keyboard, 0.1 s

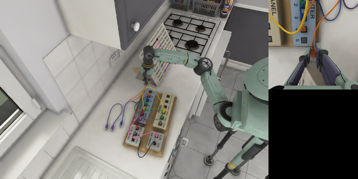R 25 1084 905, -6 99 -14, -95 -1 32, 13. Base. Camera 1197, -5 79 61, 100 6 0

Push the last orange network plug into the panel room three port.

> d20 r4 s8 k6 j2 x13
